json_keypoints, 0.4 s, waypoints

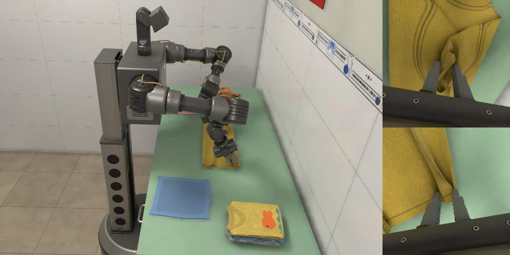R 491 -109 809, 50 0 -87, 87 0 50, 21. L 424 190 816, 42 0 -91, 91 0 42, 23. Base. Camera 261 -1444 1838, 1 85 -53, 100 1 3
{"right": {"points": [431.1, -109.1, 912.7, 473.5, -109.0, 798.5, 509.0, -108.9, 819.1]}, "left": {"points": [373.7, 190.1, 924.4, 443.9, 190.1, 824.7, 404.5, 190.1, 806.4]}, "base": [0.0, 0.0, 0.000]}

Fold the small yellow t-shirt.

{"right": {"points": [437.1, -109.0, 914.9, 474.7, -109.0, 798.0, 519.8, -108.8, 824.1]}, "left": {"points": [382.1, 190.2, 928.3, 458.9, 190.2, 831.7, 406.3, 190.1, 807.2]}}
